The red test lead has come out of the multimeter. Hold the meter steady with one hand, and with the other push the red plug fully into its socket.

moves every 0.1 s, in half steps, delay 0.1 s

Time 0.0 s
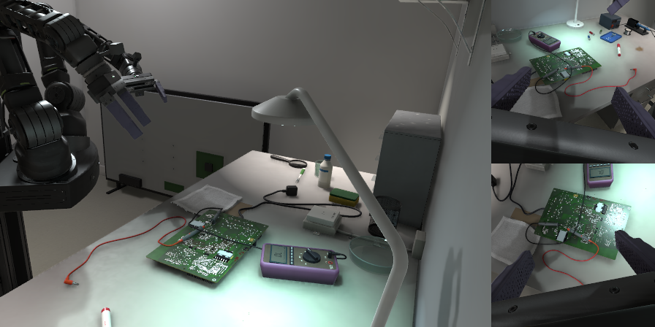C519 R441558481560580505508501400110e329496523 L421559574547538420412514455110e313496629

hold
R500504500 L500504500
R500516500e500518500 L500516500e500518500
R500532500e500536500 L500532500e497536499
R500546500e500544500 L499544498e500544500
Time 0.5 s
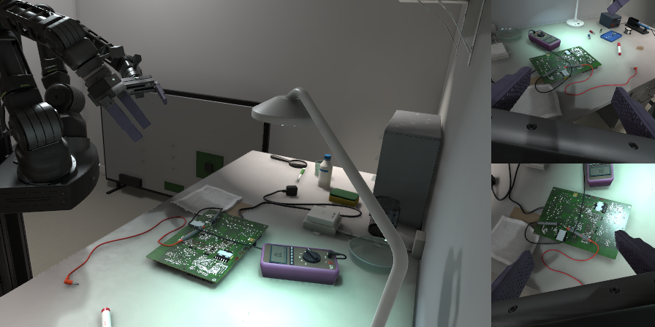C519 R441562482559580505508501400110e329500523 L421563574547538420412514455110e314500629

R499554498e501542497 L500552500e507540501
R500548500e499540498 L502548499e505540502
R502540499e500540500 L502542499e501540502
R500536500e501540502 L499538498e497540499
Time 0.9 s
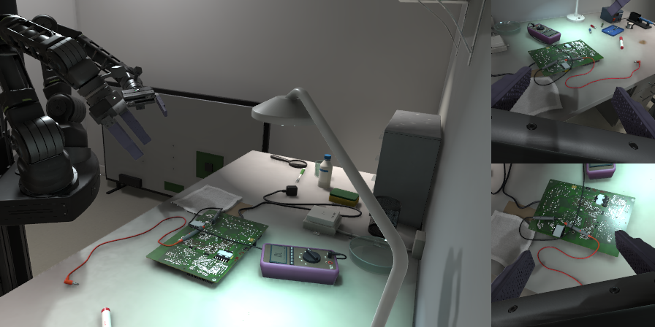C519 R441572482559580505508501400110e329509523 L421573574547538420412514455110e315509629

R499538498e500540500 L499538498e499540498
R499538498e500540500 L500538500e499540498
R500530500e501540502 L500530500e495542498
R500516500e499530503 L500516500e493532499
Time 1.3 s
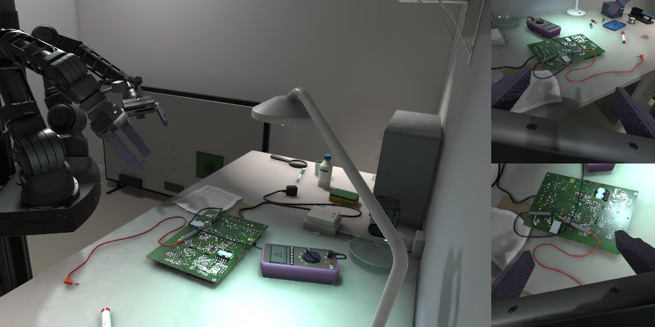C519 R440580481559580505508501400110e329516523 L421581574547538420412514455110e314515629

R500504500
hold
hold
hold
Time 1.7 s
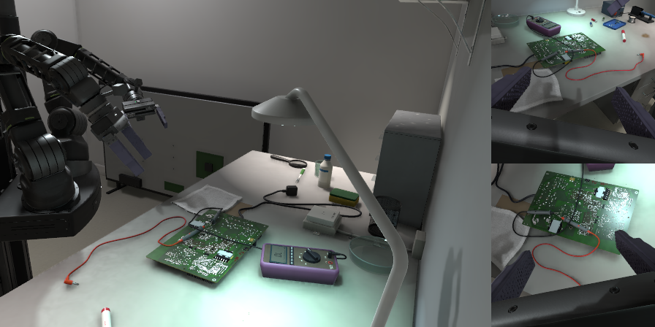C519 R441581482560580505508501400110e329519523 L421582574547538420412514455110e313519629

R497504490503504501460 L511502491500498500460
R494510481506508503460e504494486 L526504481500498500460
R489516467513514507460e513490481 L549508468498496501460
R484520456517520509500e523486485 L569512455498494501500
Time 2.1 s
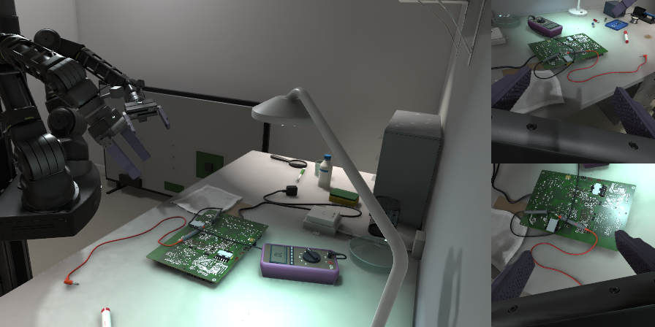C519 R439583478558581506502506400108e331518521 L427583571548537421413513453102e320517629

R480524449518522508460e530484488 L581514445497492499460
R478526448518522508460e533482486 L587514439497492499460
R475526452518524511460e532484484 L589516438497490499460
R474526453518524511460e532486484 L588516437497490499460
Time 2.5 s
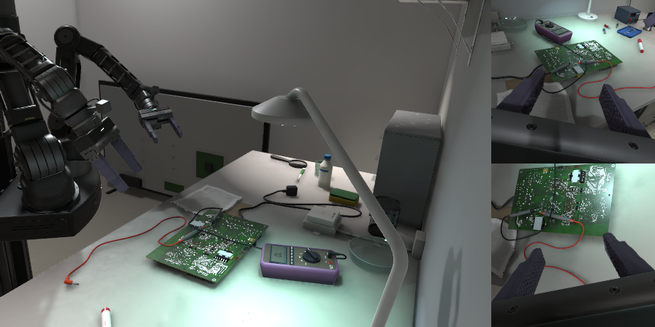C519 R435587468554584508486518403076e336515519 L443586559551537422415512449071e337514627

R471528452518524511460e533486481 L583518431497490499460
R469528453518524511460 L575520421496490500460
R468528456515524510460 L562524415496488500460
R465528458515524510500 L551528412496486500461
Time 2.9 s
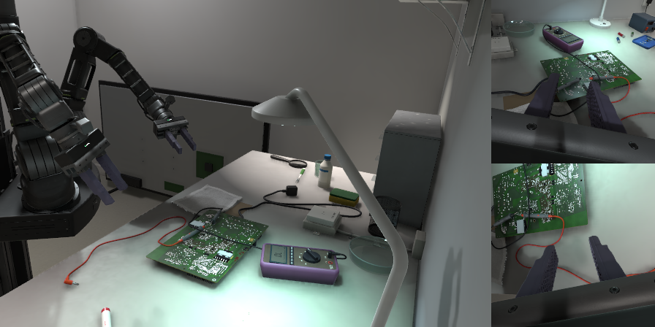C519 R429594458549586510467529410040e343512514 L461590543556535425418510443035e358514619

R463528459516524512500 L545528408496486500500
R462530462516524512500 L546528406496486500500
R462532464515524510500 L551528407495486498500
R460530465513526511500 L557526413495488498500
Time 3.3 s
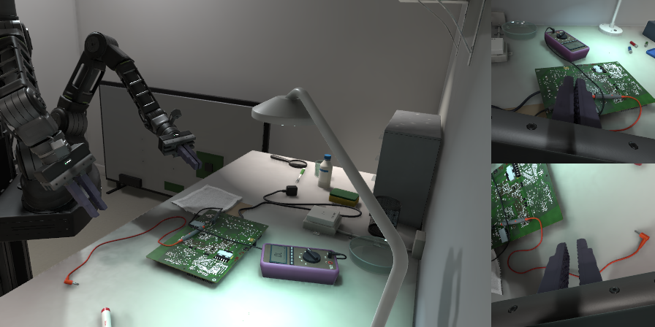C519 R421600449544589512449536422014e349510509 L472597522563533429424507436000e373517606

R459532464514526513500 L564522418497488499500
R454534464514524513500 L568520421496488500500
R449540462513524511500 L570520421495490498500
R446544461513526511500 L571520423496490497500
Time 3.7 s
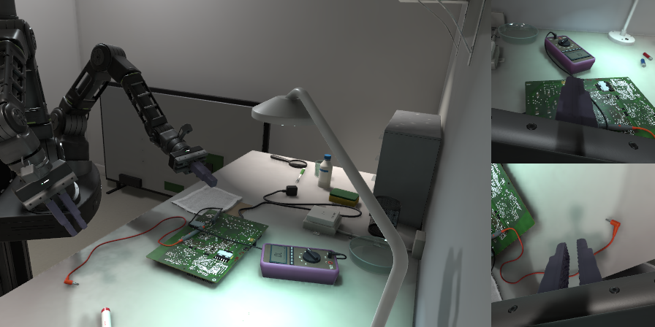C519 R410609439538591515430539440014e357509500 L488603502568531434430505429000e388528584

R453554469513526511500 L571520423497492499500
R462560478511524512500 L571520423496492500500
R481556490509520511500 L572520425495492498500e529582422
R495548498507518508500 L572520425496494497500e520592418
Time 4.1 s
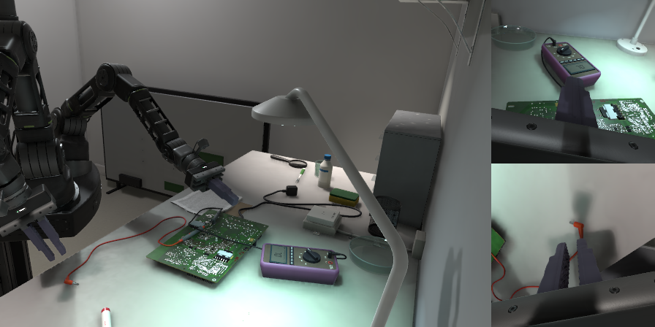C519 R403622434534593517418538457014e362510490 L504608484572529437434503425000e396544568

R499532503505512504500 L567518428497494499500e518602426
R501516502502506503500 L562518431497494499500e519616441
R501506502 L552526446496492497500e517624453
L541538463495490498500e510630465
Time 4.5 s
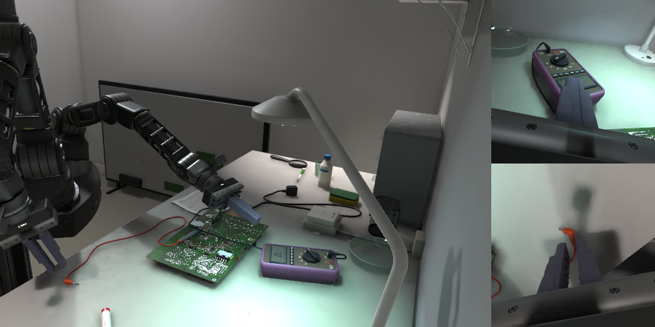C519 R403627434532593517414536463014e364511487 L517613470574529439436502423000e399561558

L525536479495490498500e503608477
L511522491e501572486
L504510500496496497500e499538494
Le501516497
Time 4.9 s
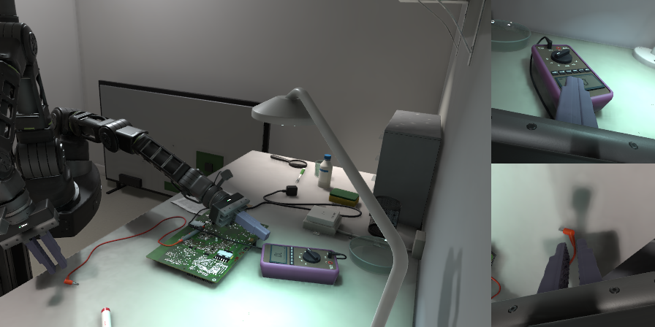C519 R403627434532593517414536463014e364511487 L521620466577527443440500420000e401583553

hold
L499496503
hold
hold
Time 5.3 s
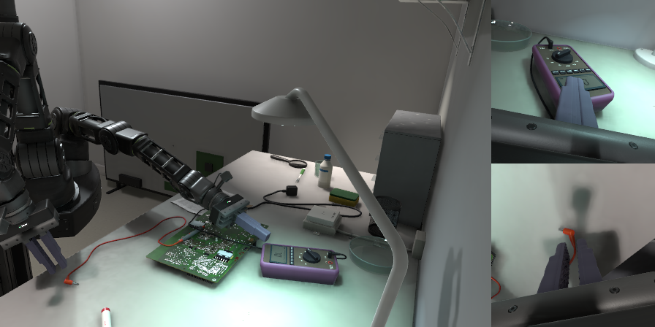C519 R403627434532593517414536463014e364511487 L522620466578526443441500419000e401584553

hold
R497498502
R497496502 L495494503
R497496502
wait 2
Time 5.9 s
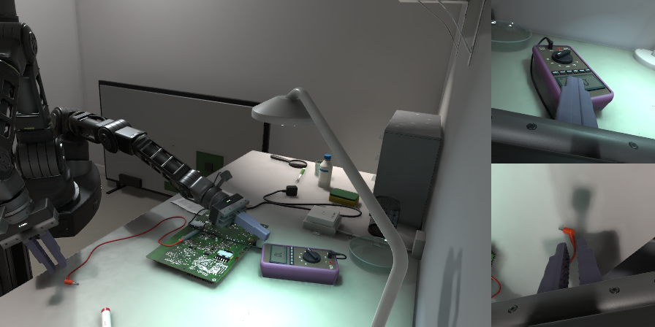C519 R403627434532593517414536463014e364510487 L521620466578526443441500419000e400583552

R499500503 L497498502
R502510503 L497506504
R507522508501500502500 L499514503
R510530510 L499516503
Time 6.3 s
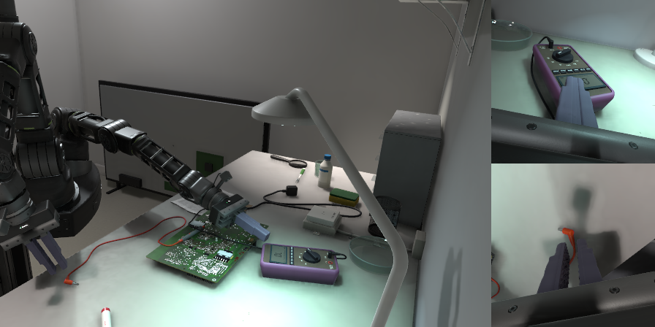C519 R403629434532593517414536463014e364511486 L521621467578526443441500419000e400583552

R510532510 L498512501
R507526508 L498512501
R503516505 L499510503
R501508502 L497510504
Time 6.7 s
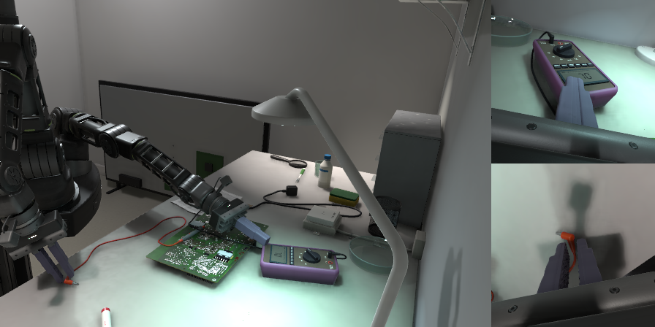C519 R405635436531593518414536463014e366512482 L522624466578525443441500419000e401587553

hold
hold
R499498503500502500486
hold
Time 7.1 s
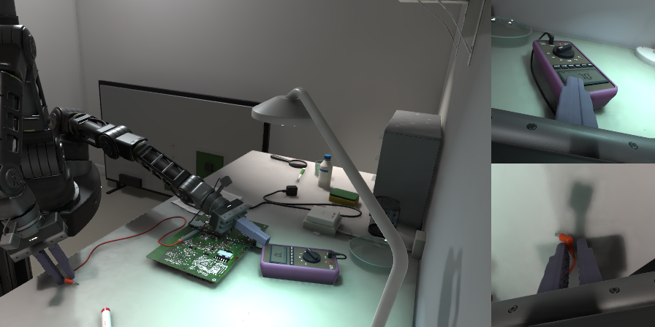C519 R406636436531593517414536464014e366512481 L522624466578524443441500419000e401588553

R498498501500500500500
hold
hold
hold
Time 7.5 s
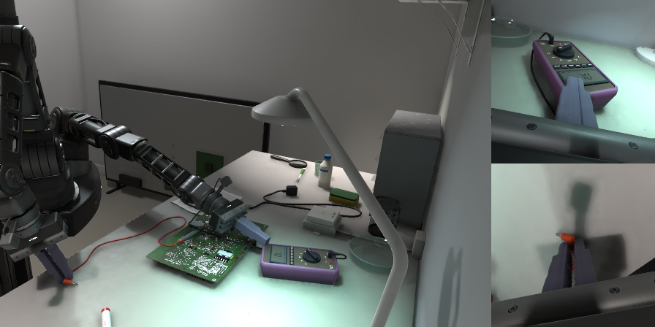C519 R405636436531593517414536464006e366512481 L522624466578524443441500419000e401588553

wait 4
R501496502
R501490502
R498482501
R498474501
R498470501
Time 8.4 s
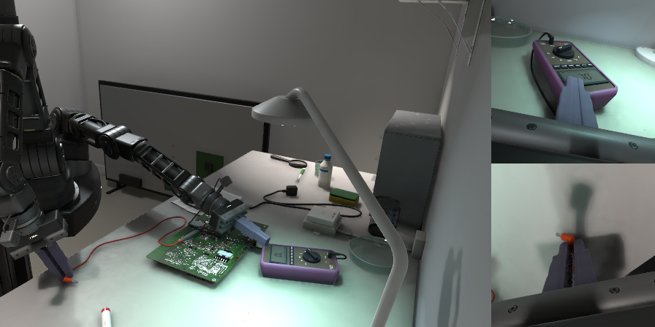C519 R405633436531593517414536464006e365511484 L522624466578524443441500419000e401588553

R498474501
R500482500
hold
hold
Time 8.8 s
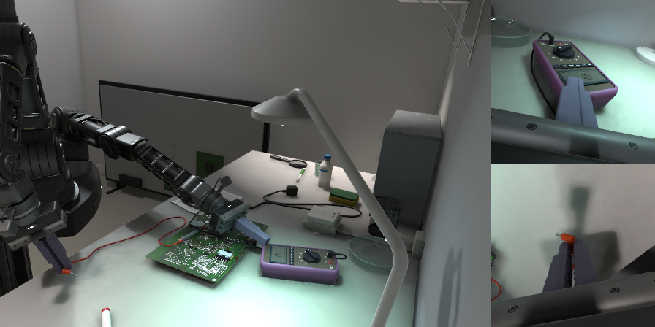C519 R406629436531593517414535464006e364511486 L522624466578524443441500419000e401588553

hold
R509490500499496498500
R521480500495490496500
R538468499489480492500
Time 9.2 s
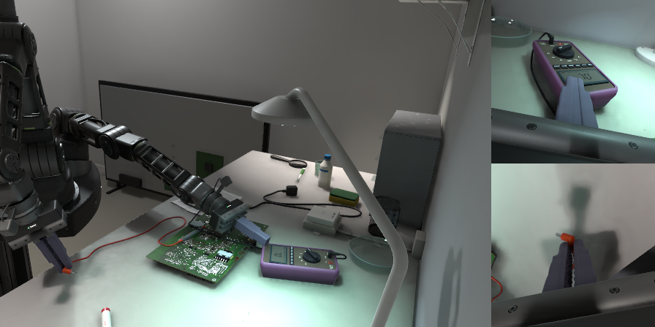C519 R406628436532593517414536463006e364511486 L522624466578524443441500419000e401589553

R554460497485474490500
R562460495483472491500
R563466494483470491500
R564470491482470489500
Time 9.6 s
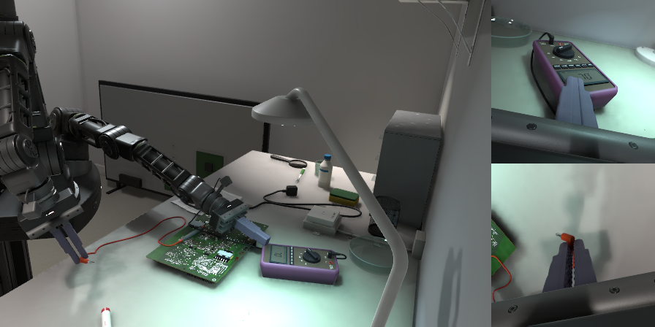C519 R419620435534593513427535442006e362510489 L522624466578524443441500419000e401589553

R564476491482472489500
R564480491481472490500
R561486491481470490500
R560490489482470492500
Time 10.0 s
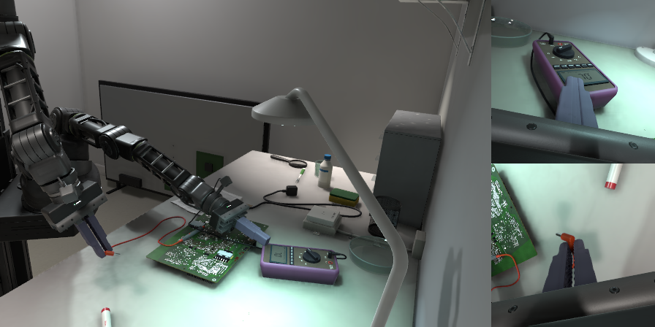C519 R432615433538592509442531425006e363511487 L522624466578524443441500419000e401588553

R563492490480472493500
R563492490479472491500
R563492490479472491500
R561492491481472490500
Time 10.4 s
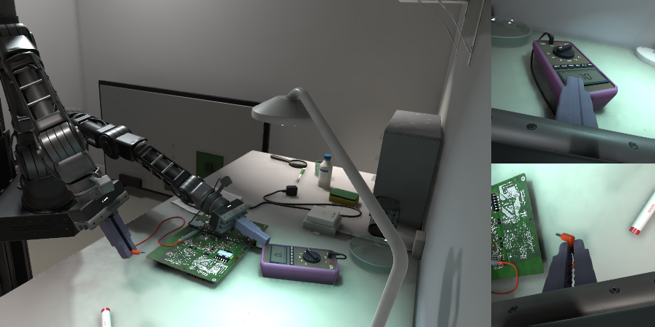C519 R446614431541591505462522410006e366512482 L522624466578524443441500419000e401588553

R561494491480472493500
R562492492480470493500
R561492493480472493500
R562494495478472494500
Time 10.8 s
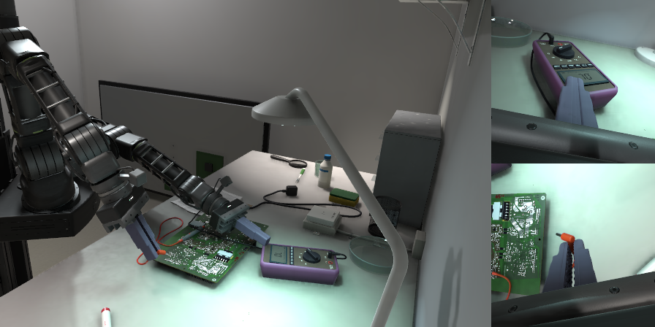C519 R461612428546589501487508401006e372514476 L522624466578524443441500419000e401588553

R563494497478472494500
R563494497478472494500
R563494497478472494500
R564494499476472495500
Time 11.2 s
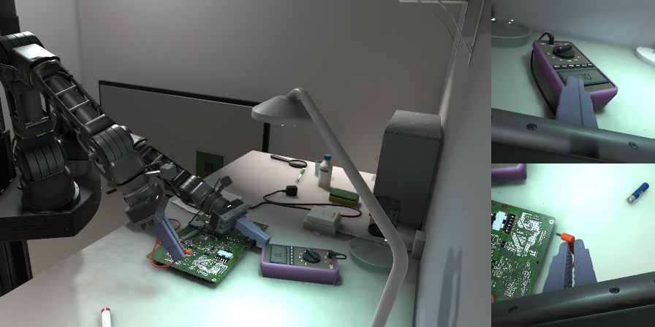C519 R474612427549587497506493400006e377517472 L522624466578524443441500419000e401588553

R562494500476474495500
R562496500476474495500
R563496501476472495500
R562496504477474497500
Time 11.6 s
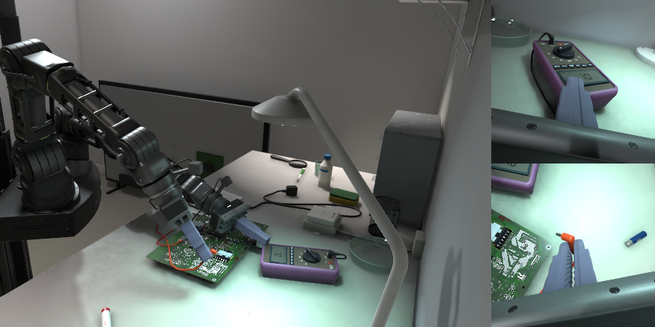C519 R490611427553584493529474408006e385521467 L522624466578524443441500419000e401588553

R561496502476474498500
R562496504475474496500
R563496506476474495500
R563496506475474496500
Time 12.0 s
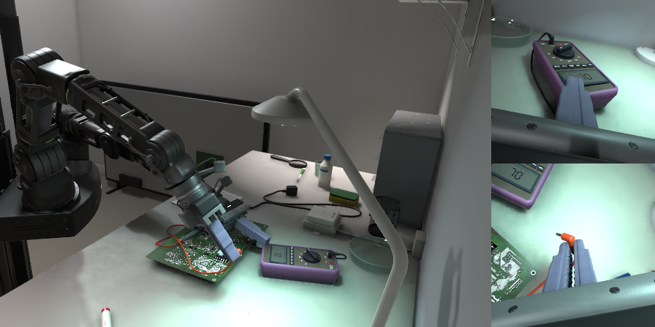C519 R502611427556582489544459420006e391525465 L522624466578524443441500419000e401588553

R564496508476474498500e537528488
R564496512476474498500e539530492
R564498512474476499500e542530497
R568498519473476497500
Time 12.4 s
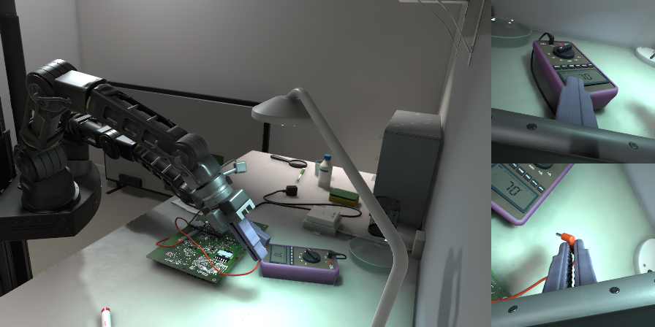C519 R517611429560579486558446439006e399531464 L522624466578524443441500419000e401588553

R569500521473476497500
R571500524474476499500
R574500529474476499500
R573502532472476500500
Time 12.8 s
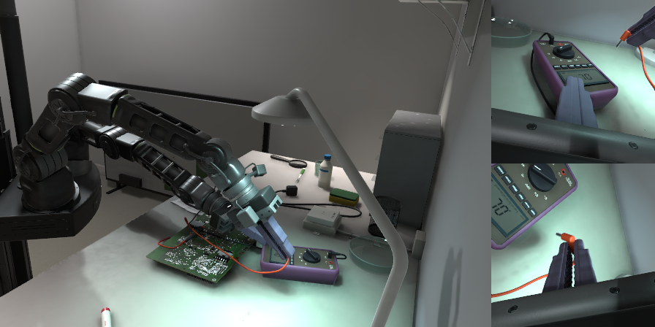C519 R533611433563575482567435463006e410538465 L522624466578524443441500419000e401588553

R574504534472476500500
R576504537472478500500
R573506537474478499500
R558512529478482498500
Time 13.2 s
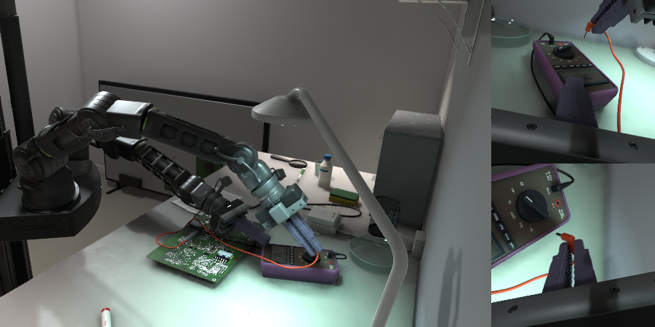C519 R552613441567571479572431493006e425552472 L522624466578524443441500419000e401588553

R539522520484488500500
R520522512
R506516506497498499500
R499504503
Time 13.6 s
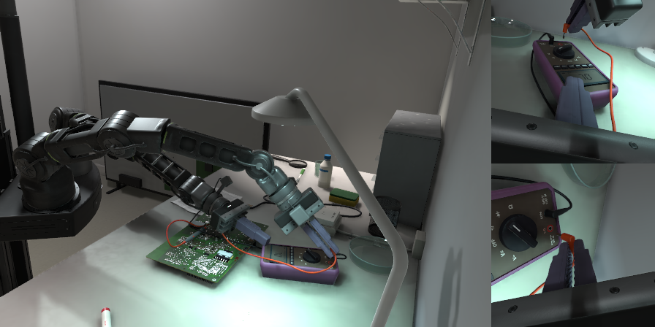C519 R559617445568570477572431505006e430559475 L522624466578524443441500419000e401588553

hold
hold
R500504504505500504500
R500508504508500509500
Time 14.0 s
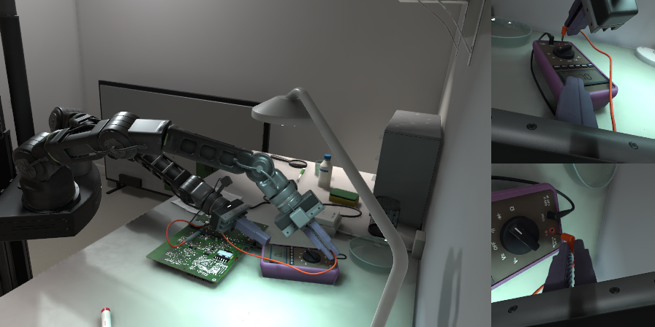C519 R560618445568570478572431505006e431561476 L522624466578524443441500419000e401588553

R497510504507500508500
R497506502
R496504500
R497506502
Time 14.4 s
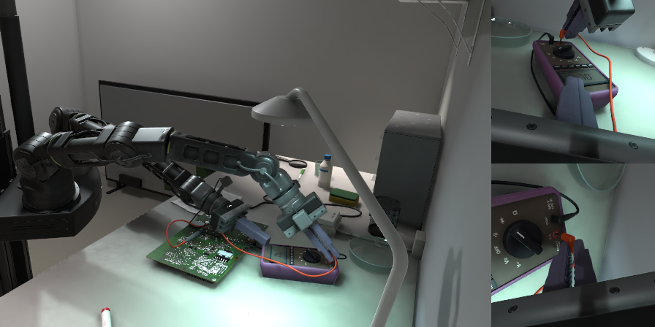C519 R560620446565573481575434502006e433566476 L522624466578524443441500419000e401588553

R498506501
R498508501
hold
hold
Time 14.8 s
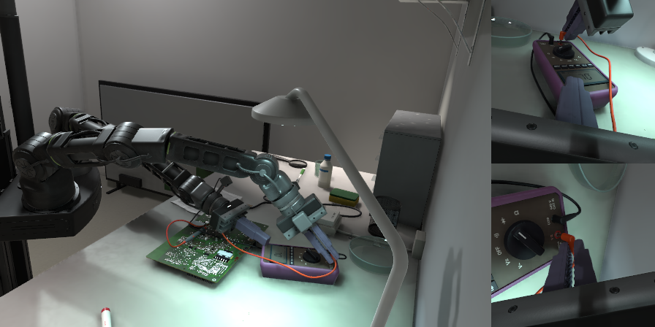C519 R560621446565573481575434502006e432566476 L522624466578524443441500419000e401588553

R497512502
R497518502
R497522502
R494528501
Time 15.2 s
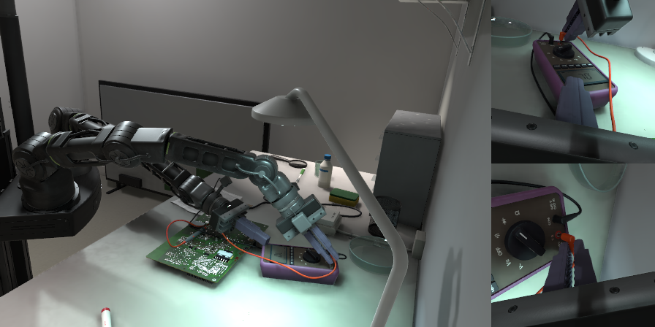C519 R560622446566573481574433502006e432566476 L522624466578525443441500419000e401588553

R493528504
R492534502
R490540503
R490544503
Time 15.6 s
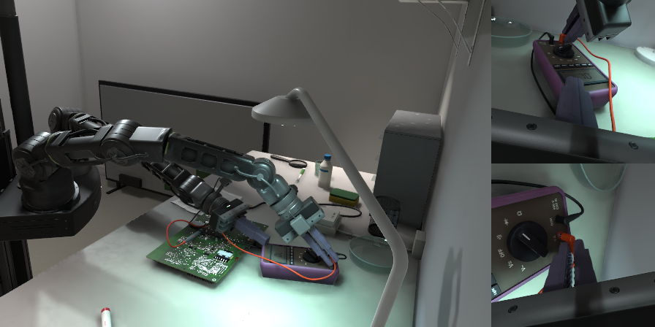C519 R560623446568571481573431502006e432565475 L522624466578525443441500419000e401589553

R489548504
R490552506
R490552506
hold
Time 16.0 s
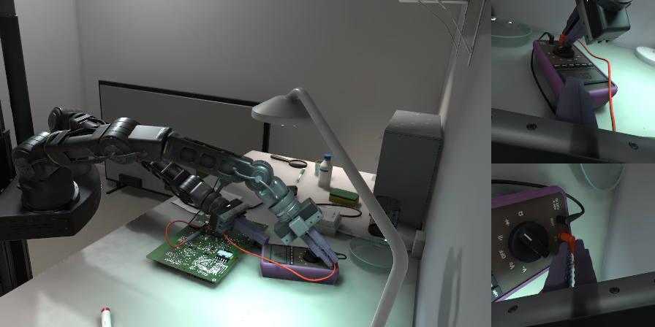C519 R560623446569570480572430502006e431564474 L521624467578525443441500419000e401589553

hold
hold
R489552504
R487556505
R487558505
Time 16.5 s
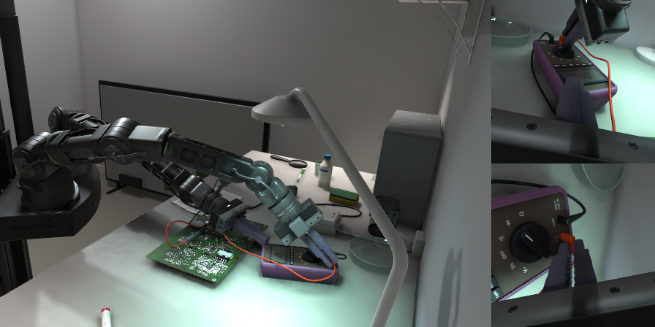C519 R560624446569570480571430502006e431564474 L521624467578525443441500419000e401589553

R487560505
hold
R487560505499498514500
hold
hold
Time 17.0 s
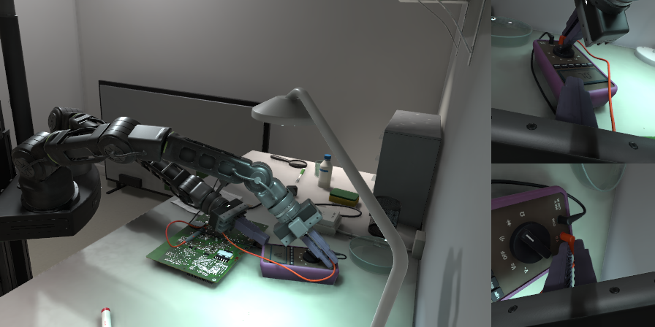C519 R560624446569569480571430502006e431563474 L521624467578525443441500419000e401589553

R490532503
R494510501501498513510
R496504500500498512506
R496504500498500505500
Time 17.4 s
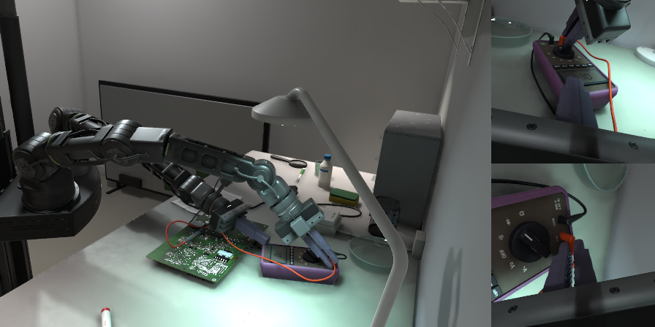C519 R560624446566573481574433503006e432566475 L522624466578524443441500419000e401589553

hold
hold
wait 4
R493504499
R493502499
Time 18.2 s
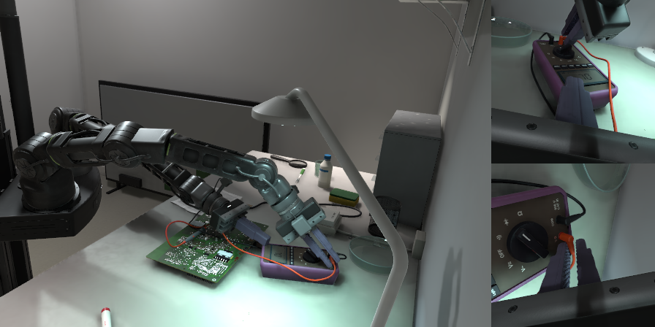C519 R560623446566573481574433503011e432566476 L522624466578525443441500419000e401588553

R488496502
R480486502499500503519
R473468506
R467456507e471448484
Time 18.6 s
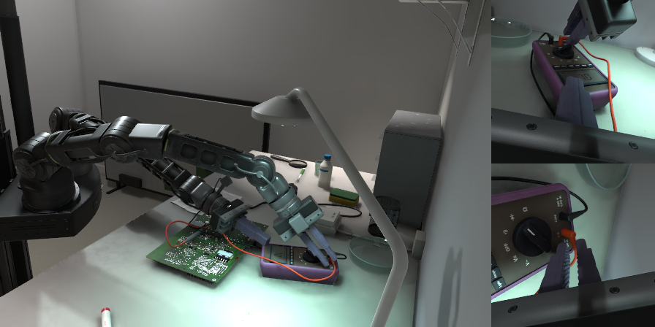C519 R557621446565573480575434503017e429559474 L522624466578524443441500419000e401588553

R463450507 L494510506
R464450506
R473462506
R484480504
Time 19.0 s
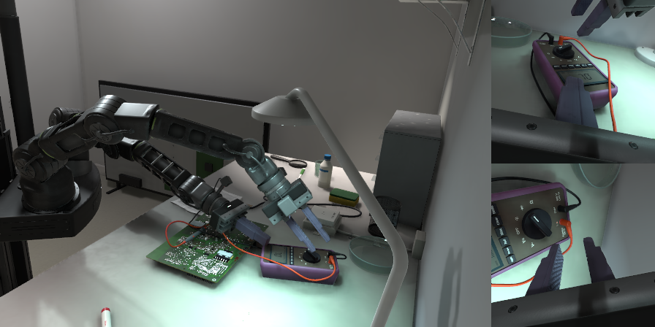C519 R550611447565573480575434503031e422548472 L522624466578525443441500419000e401588552

R492492502
hold
hold
R509504504503506498470
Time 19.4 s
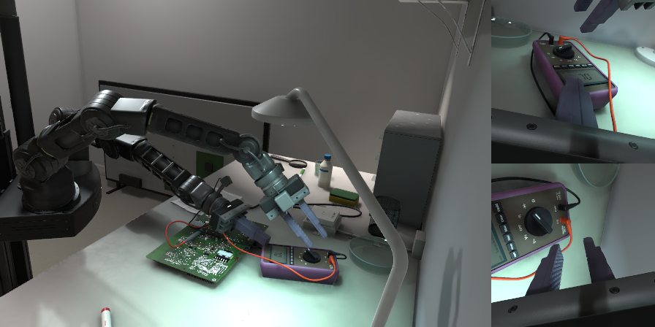C519 R549610447565574480575434503031e422547472 L522624466578525443441500419000e401588552

R519510505510510497500
R525516509513512495500
R529518507513516495500
R533518509513516495500
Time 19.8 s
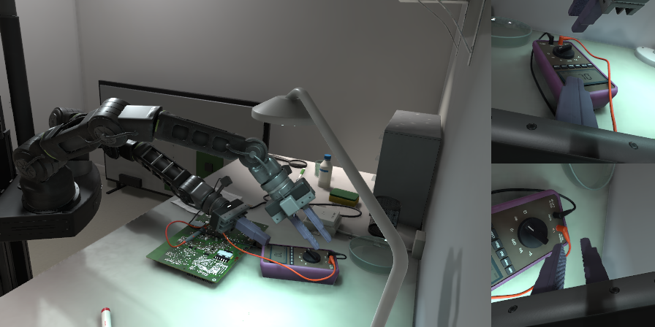C519 R555614448565574481573433490014e427554475 L522624466578524443441500419000e401588552

R531518510513516495500
R524520505510512497500
R514520501505506497500
R507518501
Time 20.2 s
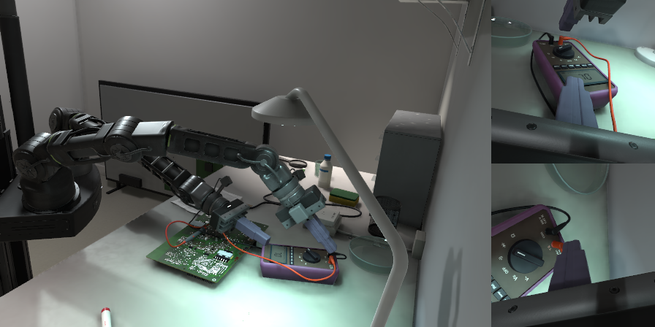C519 R560618449565574481570432479000e433565478 L522624466578524443441500419000e401588552

R502514499
R498514501
R494516501
R492524502
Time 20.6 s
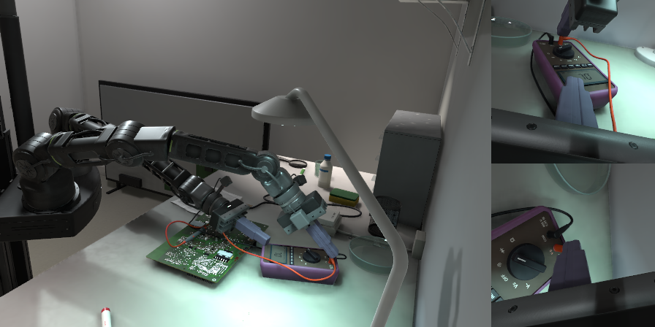C519 R561620449566573481569431478000e433566478 L522624466578524443441500419000e401588552

R490532503
R489540504
R489548504
R489554504
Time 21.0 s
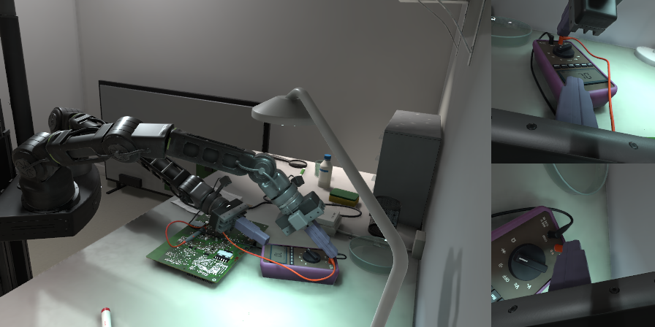C519 R561620449568571480567429479000e432563477 L521624466578525443441500419000e401588553

R488556502
R488556502
hold
hold
R492532502
